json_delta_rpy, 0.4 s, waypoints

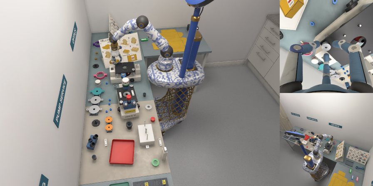R 508 -145 968, 0 0 -100, -36 93 1, 39, tips 0 -27 146, 24 13 146, -24 14 147. Base. Camera 469 1276 2093, -9 -66 -75, -99 13 0

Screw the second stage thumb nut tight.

{"arm": {"position": {"x": -0.1, "y": -0.8, "z": -8.2}, "rotation": {"roll": 0.0, "pitch": 0.1, "yaw": 36.1}, "grip": 0.18, "thumb": {"thumb_x": 0.0, "thumb_y": 6.5, "thumb_z": 0.0}, "index": {"index_x": -6.0, "index_y": -3.1, "index_z": 0.0}, "middle": {"middle_x": 7.1, "middle_y": -3.7, "middle_z": 0.0}}, "base": {"forward": -0.1, "left": 0.1, "turn_left": 0.0}}
